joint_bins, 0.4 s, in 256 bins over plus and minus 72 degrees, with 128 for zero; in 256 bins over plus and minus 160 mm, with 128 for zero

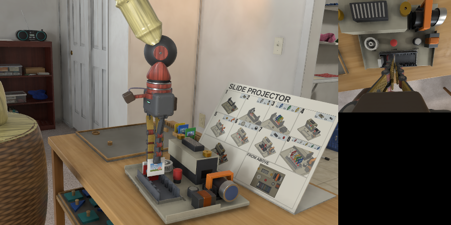R joints 39 7 40 102 0 32 -23, 400 -295 103, -1 0 -100, -27 -96 0, 2. Torso joints 273. Base. Camera -126 -936 435, 64 73 -24, 76 -65 5

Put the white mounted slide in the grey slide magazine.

128 129 129 127 128 126 128 0 128 128 128 128
